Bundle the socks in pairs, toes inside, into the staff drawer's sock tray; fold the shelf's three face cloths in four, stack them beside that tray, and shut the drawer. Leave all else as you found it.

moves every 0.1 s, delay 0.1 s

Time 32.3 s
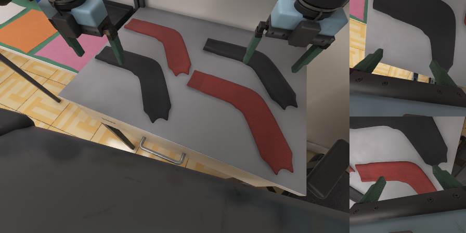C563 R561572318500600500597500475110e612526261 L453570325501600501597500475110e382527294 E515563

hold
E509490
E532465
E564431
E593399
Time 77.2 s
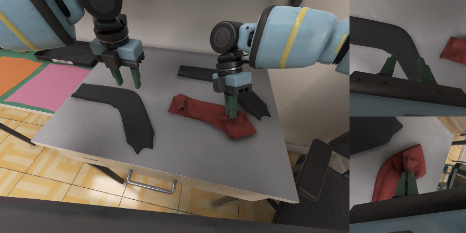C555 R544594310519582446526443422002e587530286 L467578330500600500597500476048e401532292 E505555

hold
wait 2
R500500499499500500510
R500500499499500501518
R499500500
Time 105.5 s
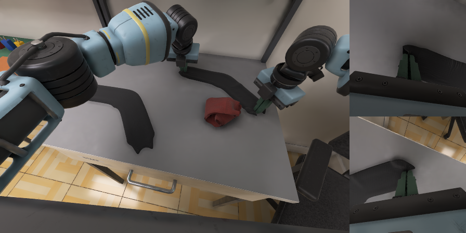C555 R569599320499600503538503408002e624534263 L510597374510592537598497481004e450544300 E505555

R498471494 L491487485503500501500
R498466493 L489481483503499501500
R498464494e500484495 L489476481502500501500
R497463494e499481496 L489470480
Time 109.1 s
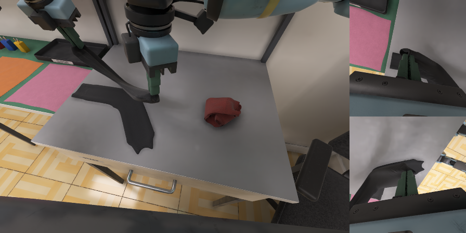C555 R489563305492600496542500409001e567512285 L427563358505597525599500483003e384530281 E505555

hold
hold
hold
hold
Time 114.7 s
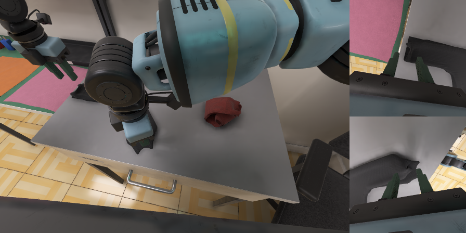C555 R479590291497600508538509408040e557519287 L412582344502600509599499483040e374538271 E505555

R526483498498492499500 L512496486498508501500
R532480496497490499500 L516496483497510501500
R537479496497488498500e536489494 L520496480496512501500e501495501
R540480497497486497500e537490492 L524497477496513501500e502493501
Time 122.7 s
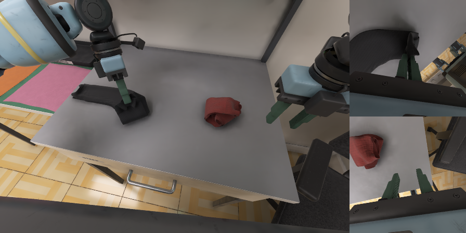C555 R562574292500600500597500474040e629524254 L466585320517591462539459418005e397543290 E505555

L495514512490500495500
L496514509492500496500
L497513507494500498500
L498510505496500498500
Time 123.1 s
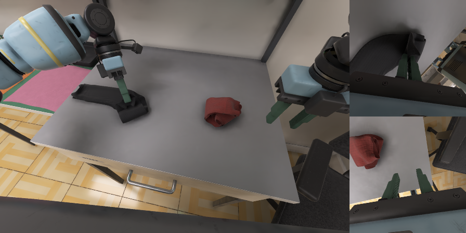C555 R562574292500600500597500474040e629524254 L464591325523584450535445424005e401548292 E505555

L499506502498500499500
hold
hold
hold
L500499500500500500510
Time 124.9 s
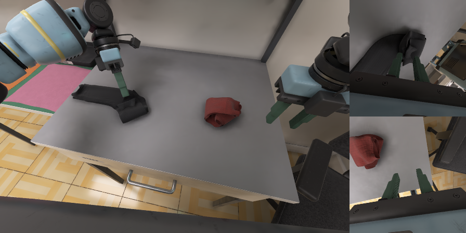C555 R562574292500600500597500474040e629524254 L462587329523583449535444425027e405546294 E505555

R500500500 L504491491514500506500
L507494484515500507500
L509496481516500507505
L509499481516500507500
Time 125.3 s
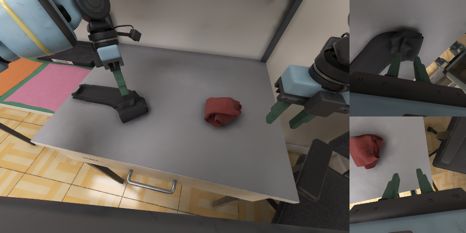C555 R562574292500600500597500474040e629524254 L463582326516592465539462416030e399541292 E505555

L508500483516500507500
L507504484515500507500e495490497
L506507485515500507504
L506509487514500507500
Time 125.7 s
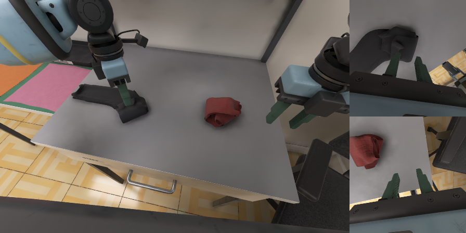C555 R562574292500600500597500474040e629524254 L467583318505599488542487410035e396538289 E505555

L506510488513500506500
L505511490510500505500
L503508493507501503500
L501505497504500502500
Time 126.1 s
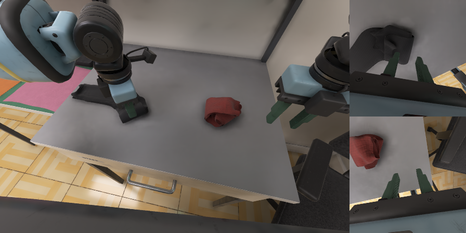C555 R562574292500600500597500474040e629524254 L469587313496600507542508410039e397536290 E505555

L500502499
hold
hold
L500507501500499500500
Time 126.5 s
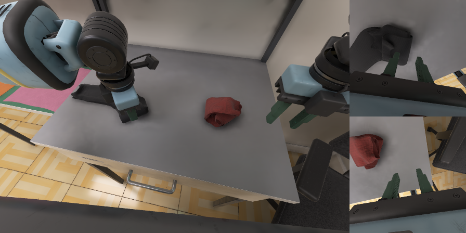C555 R562574292500600500597500474040e629524254 L470588312494599511542512410039e397537290 E505555

L501514502500497499500
L501517503500496499500
L501516503500496500500
L500510501
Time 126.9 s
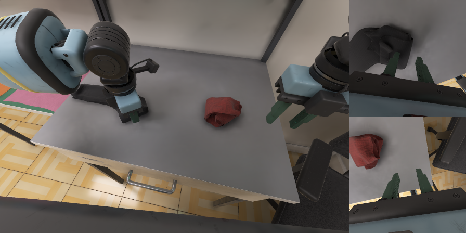C555 R562574292500600500597500474040e629524254 L470593313495599511545512412039e397539290 E505555

hold
L500500500
hold
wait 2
L500501500
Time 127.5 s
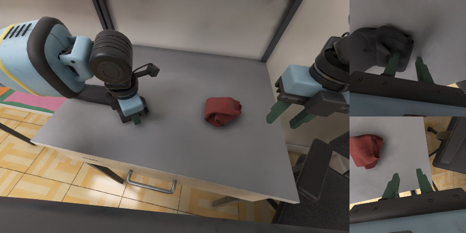C555 R562574292500600500597500474040e629524254 L470595313494599511547512413039e398541291 E505555

L500502500
L500503500
L500503501
L500503501
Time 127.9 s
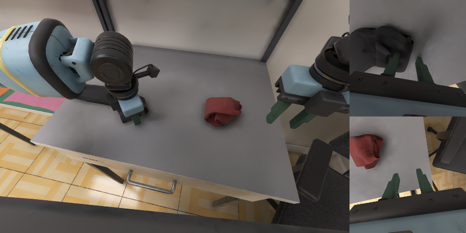C555 R562574292500600500597500474040e629524254 L470596313494599511547512413039e398541291 E505555

L500503500500500499493
L499503500
L499502501499500500491
L499502501
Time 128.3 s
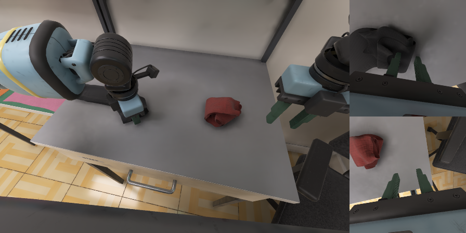C555 R562574292500600500597500474040e629524254 L470597314495599511547512413026e397541290 E505555

L499503501499500500490
L499503501500500500490
L499503501500500500492
L499503501499500500493
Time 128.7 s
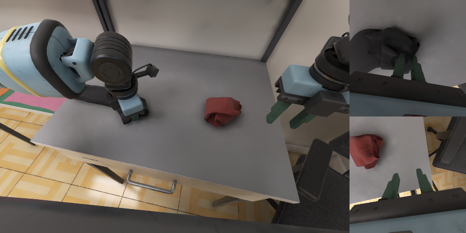C555 R562574292500600500597500474040e629524254 L469596314494599511547513413010e397541290 E505555

L499503501
L499503501
L499503502
hold
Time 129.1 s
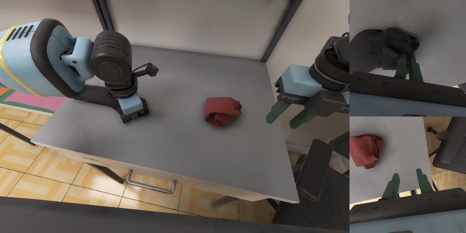C555 R562574292500600500597500474040e629524254 L469596315494599511547512413009e397541290 E505555

L499503501
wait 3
L499498502498499499500
L498492503496498497500
L497486506494496496500
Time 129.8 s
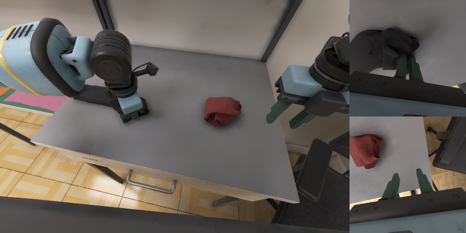C555 R562574292500600500597500474040e629524254 L469596315495599509547511413008e397541290 E505555

L497482508492495495500
L496481511491493494500
L494482513490491493500
L492484514490490494495
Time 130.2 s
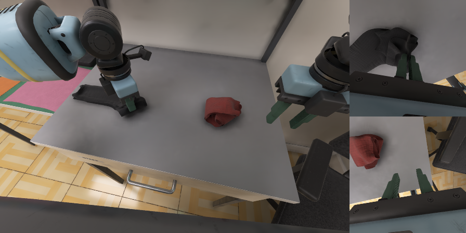C555 R562574292500600500597500474040e629524254 L468589318502600498554497416007e395540289 E505555

L492487513492490494500
L493491512494492495500
L494494509495494496500
L497497505
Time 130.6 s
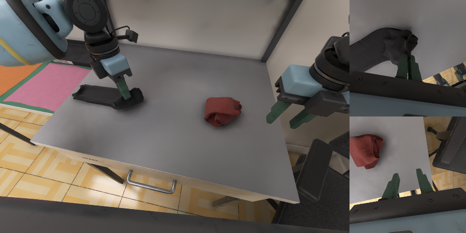C555 R562574292500600500597500474040e629524254 L464583324512598487564482426005e394540288 E505555

hold
hold
hold
hold
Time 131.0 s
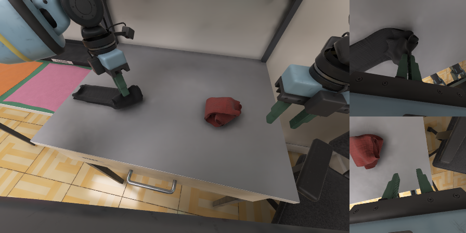C555 R562574292500600500597500474040e629524254 L464582325514598485566479428005e394540288 E505555

hold
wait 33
L498499503499498499500
L496497505498495499500
L494496507497492498500
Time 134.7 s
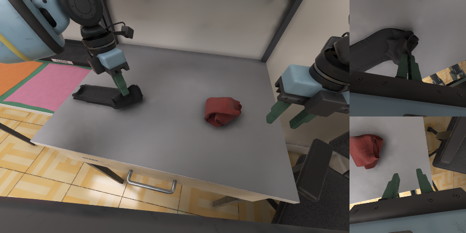C555 R562574292500600500597500474040e629524254 L463582326515598484567478429005e394540288 E505555

L493496509497491497500e497497498
L491497510497490496500
L489497510497488496500
L487499508497488496500
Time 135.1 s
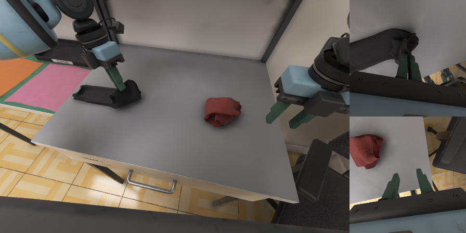C555 R562574292500600500597500474040e629524254 L460581330522596483575472440005e392540287 E505555

L487500507497488495500
L486503507497488495500
L486505506497488495500
L486507505497488495500
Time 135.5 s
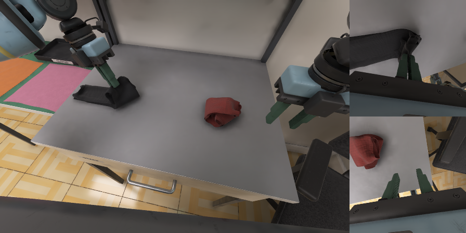C555 R562574292500600500597500474040e629524254 L454581333532593483582464456005e388542284 E505555

L487507505497488495500
L488510505498490495500
L490512505498492495500
L491515504498493495500
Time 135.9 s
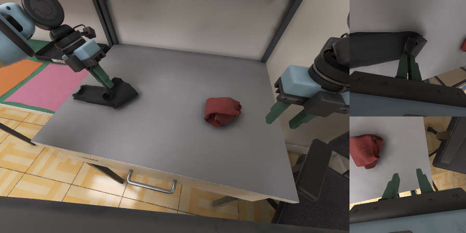C555 R562574292500600500597500474040e629524254 L448585335541590485585456471005e383545280 E505555

L492516503499494496500
L494514502499495497500
L497510501499496498500
L498506501
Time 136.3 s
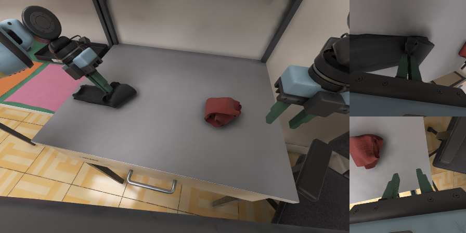C555 R562574292500600500597500474040e630524254 L446591336548587487584451479005e380548277 E505555

hold
hold
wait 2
L498501500
L497502500501499499500e497498498
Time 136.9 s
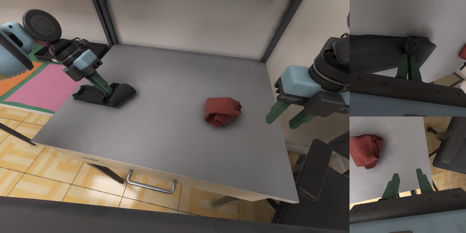C555 R562574292500600500597500474040e629524254 L445592337548587488584450479005e379549277 E505555

L495503500e496497497
L495502500
hold
hold
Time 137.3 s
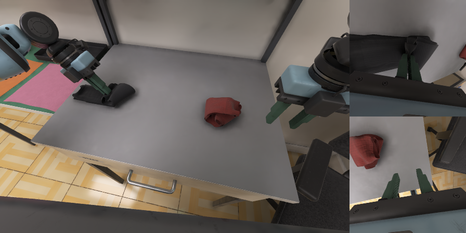C555 R562574292500600500597500474040e629524254 L443593337549586489584450480005e378548276 E505555

hold
L500500500500500500510
L500500500500500501515
L500499500
L500499500499501500500
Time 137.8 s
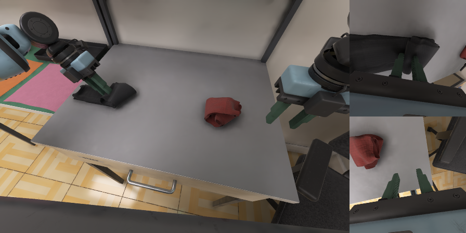C555 R562574292500600500597500474040e629524254 L443593337548587489584450480020e378548275 E505555

hold
L500500500500500500500
L500500500
hold
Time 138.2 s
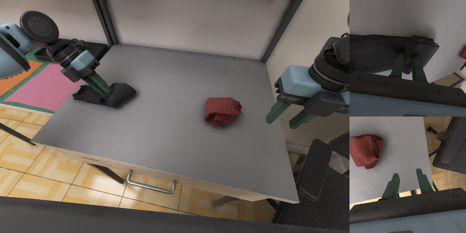C555 R562574292500600500597500474040e629524254 L443593336548587488584450480020e378548276 E505555

hold
L496491501500500500503
L491481502500500500506
R500500500 L485478503501500503500
L481482504501499506505
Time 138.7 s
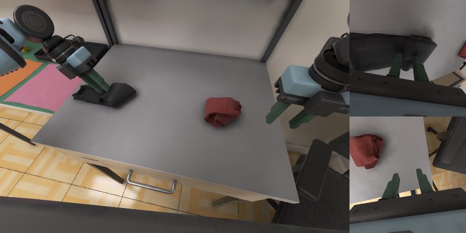C555 R562574292500600500597500474040e629524254 L441589337548587488584450480026e378547275 E505555

L476487506502498511500
L473493507504498515504
L471498507504498517500
L471501507503498518500
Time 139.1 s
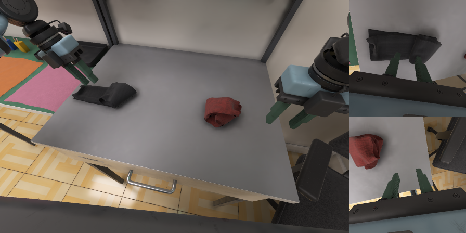C555 R562574292500600500597500474040e629524254 L431583339535593492591464480035e377543275 E505555

L473506506503498517500e501492501
L476511506503498515500e500494500
L480512504503498512500
L486510503502499509500
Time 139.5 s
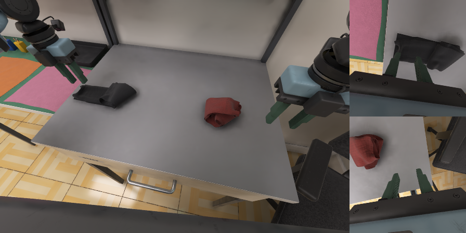C555 R562574292500600500597500474040e629524254 L420585342512599497598488482035e377540275 E505555

L492505502
hold
L500501500
hold
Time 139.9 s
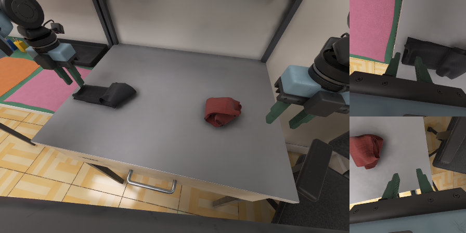C555 R562574292500600500597500474040e629524254 L416588343504600499598496483035e377540275 E505555

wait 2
L502504499
L504509498
L505513496500501499500
L506515496500502499500
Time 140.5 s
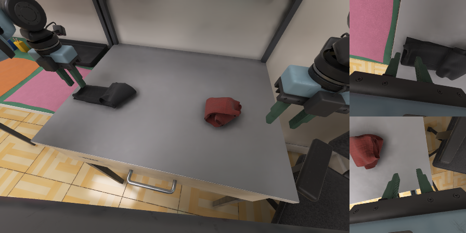C555 R562574292500600500597500474040e629524254 L416590342504600499598496483035e377541275 E505555

L505514497500502499500
L505511497
L502506498
hold
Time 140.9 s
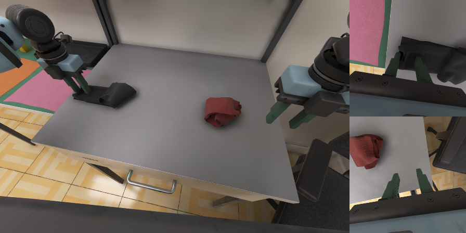C555 R562574292500600500597500474040e629524254 L419596341505600499598495480035e377543275 E505555

hold
L500500500500500499497
hold
hold
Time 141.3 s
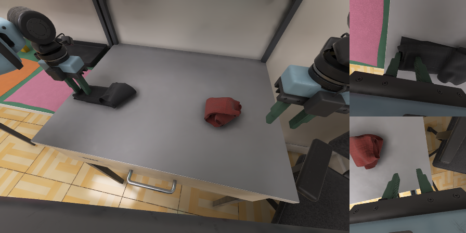C555 R562574292500600500597500474040e629524254 L419596341506600499598494480032e377543274 E505555

hold
L500501500
L500503500
L500503500
L500503500
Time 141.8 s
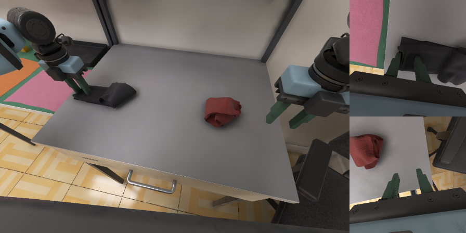C555 R562574292500600500597500474040e629524254 L419597341506600499598494480032e376543274 E505555

L500503500
L501503500499500500492
hold
L502503499500500500493
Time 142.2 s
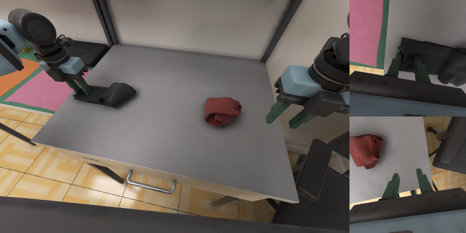C555 R562574292500600500597500474040e629524254 L419597341506600499598494480025e377544275 E505555

L503503499
L503503499500501500493
L503503499
L503503499499500500495
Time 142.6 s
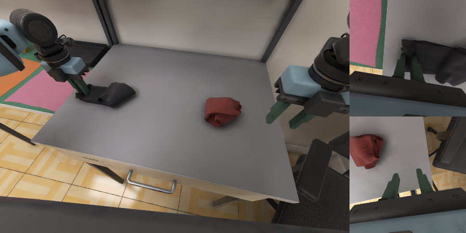C555 R562574292500600500597500474040e629524254 L420597341506600499598494480012e377544275 E505555

L503503499
L503503499
L503504499
L504503499
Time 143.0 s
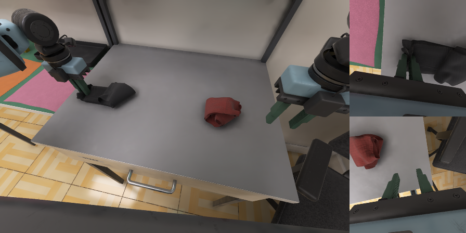C555 R562574292500600500597500474040e629524254 L421597340506600499598494480008e377544275 E505555

hold
hold
hold
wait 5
L502499500500500502500
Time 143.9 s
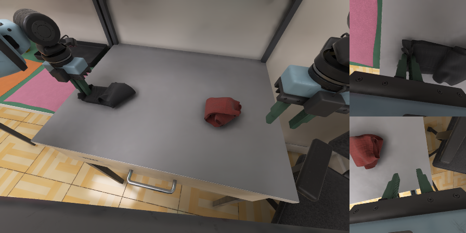C555 R562574292500600500597500474040e629524254 L422597340506600499598494480008e377544275 E505555

L503494499501500503500
L506488499501501505500
L507483499501501506500
L510481499502500507500
